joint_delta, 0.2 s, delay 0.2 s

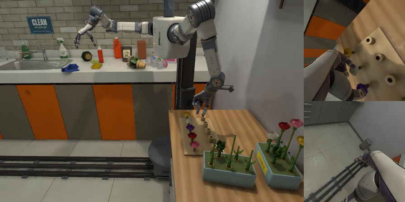R joints 91 30 -70 95 -120 93 -121, 617 -96 440, 0 0 -100, 100 0 0, 96, tips 15 -12 123, 21 106 124, 4 106 125, -13 107 122, -28 104 102. L joints -34 121 -72 114 53 42 -67, 111 527 122, 38 21 -90, 18 94 30, 37, tips 15 -11 124, 15 -82 126, 7 -44 74, -10 -41 66, -21 -39 59. Torso joints 866. Camera 708 1282 670, -33 -83 -45, -92 38 -2

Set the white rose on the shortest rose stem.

L541449453516551590534500t500500500i500500500m500500500l500500499
